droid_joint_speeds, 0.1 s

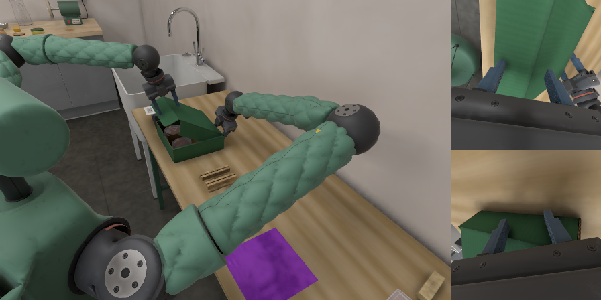R joints 117 37 -121 105 -68 44 92, 804 -58 46, 18 42 -89, -53 -72 -45, 60. L joints 120 45 -101 120 104 -77 -54, 660 97 198, 21 -16 -97, 76 -59 26, 67. Torso joints 450. Base. Camera -87 -479 702, 73 32 -61, 42 -91 3

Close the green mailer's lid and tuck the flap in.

[0.00, 0.00, 0.00, 0.00, 0.00, 0.00, 0.00, 0.46, 0.02, -0.08, -0.16, -0.04, -0.05, 0.15, 0.01, 0.39, 0.003, 0.000, 0.000, 0.00]
